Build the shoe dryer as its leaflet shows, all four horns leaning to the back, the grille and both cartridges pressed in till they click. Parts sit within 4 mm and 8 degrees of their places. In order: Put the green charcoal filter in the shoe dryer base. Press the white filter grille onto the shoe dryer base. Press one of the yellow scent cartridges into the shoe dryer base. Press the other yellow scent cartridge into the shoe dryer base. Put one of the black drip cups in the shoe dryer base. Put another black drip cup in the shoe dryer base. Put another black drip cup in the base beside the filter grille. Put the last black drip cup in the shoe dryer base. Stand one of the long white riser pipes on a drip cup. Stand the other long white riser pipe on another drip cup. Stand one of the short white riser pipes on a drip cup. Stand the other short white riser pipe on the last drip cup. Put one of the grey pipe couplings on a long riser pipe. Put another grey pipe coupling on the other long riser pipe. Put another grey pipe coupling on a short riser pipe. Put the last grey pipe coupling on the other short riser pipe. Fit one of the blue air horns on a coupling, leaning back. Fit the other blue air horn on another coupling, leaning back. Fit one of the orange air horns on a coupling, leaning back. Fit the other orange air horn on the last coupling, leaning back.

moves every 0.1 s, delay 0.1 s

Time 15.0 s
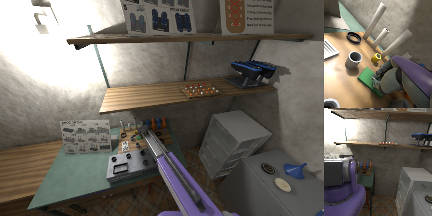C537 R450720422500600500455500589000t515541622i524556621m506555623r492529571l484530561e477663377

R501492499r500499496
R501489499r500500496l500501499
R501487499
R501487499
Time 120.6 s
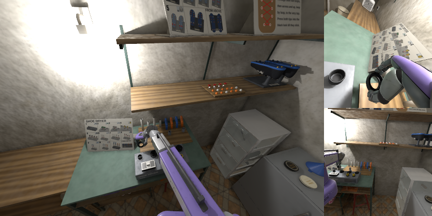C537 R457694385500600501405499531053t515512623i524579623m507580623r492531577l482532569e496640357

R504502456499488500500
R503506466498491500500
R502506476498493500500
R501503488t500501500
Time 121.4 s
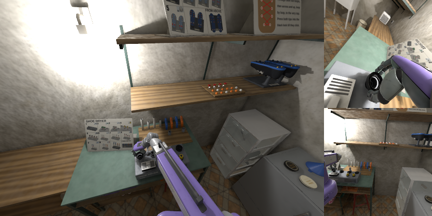C537 R458695364500600500401500511053t515512623i524579623m507580623r492531577l482532569e498640343

hold
R501500500
hold
hold
R501499500
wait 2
R500500499
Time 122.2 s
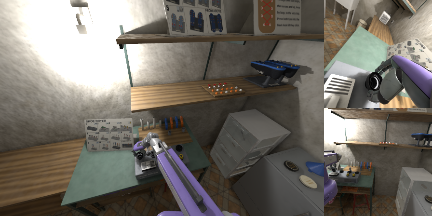C537 R458695364500600499401500512053t515512623i524579623m507580623r492531577l482532569e498640343

R499502499
R500506499
R501508499
R501510499
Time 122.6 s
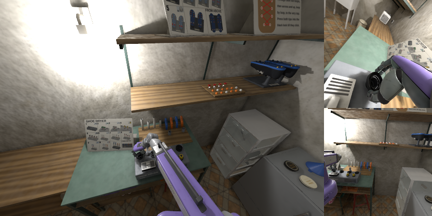C537 R458697364500600499401500512053t515511623i524579623m507580623r492531577l482532569e497641343

R501510500
R501509500
R501507500
R500504500i500499500
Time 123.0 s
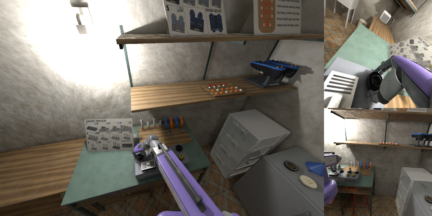C537 R458701364500600499401500512053t515511623i524579623m507580623r492531577l482532569e497645343

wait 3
R501500499t500501500
Rt500501500i500501500
R501500500t500499500m500501500
hold
Rt500498500i500502500m500502500
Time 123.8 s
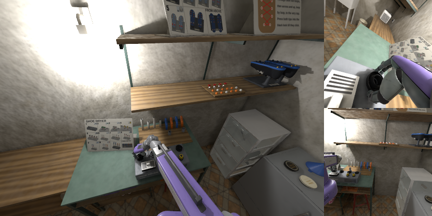C537 R458702364500600499401500512054t515511623i524579623m507580623r492531577l482532569e497646343

Rt500498500m500502500
Rt500495500i500506500m500506500
Rt500495500i500508500m500508500r500500501l500500501
Rt500498500m500506500l500500502
hold
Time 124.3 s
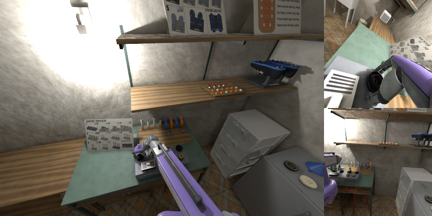C537 R458702364500600499401500512065t515506623i524585623m507586623r492531577l482532569e497646343

R501497499
R501491499
R501483502t500501499
R500477508499502500500
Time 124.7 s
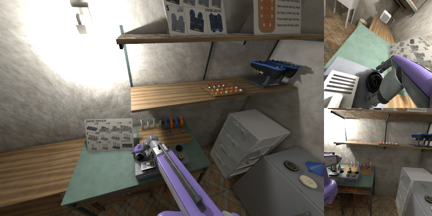C537 R458701364500600499401500512068t515506623i524588623m507589623r492531578l482532570e497645343

R500476517497506501500
R499478529496510501500
R499483540496513501500
R499488549495515501500
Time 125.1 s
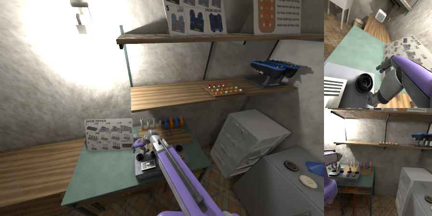C537 R458692371499600496402500519067t515507622i524588623m507589623r492531578l482532570e497638349

R499491554495517502500
R498493555496518502500
R498495555497518502500
R497496555497517502500
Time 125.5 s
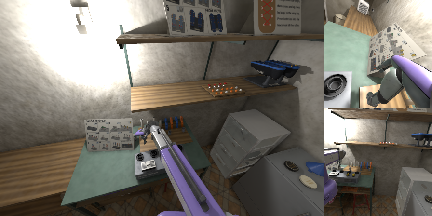C537 R457688392495599489409500542067t515507622i524588623m507589623r492531578l482532570e496635367

R495496554497517503500
R493496555497518503500
R490496553497517503500
R485495551497516504500
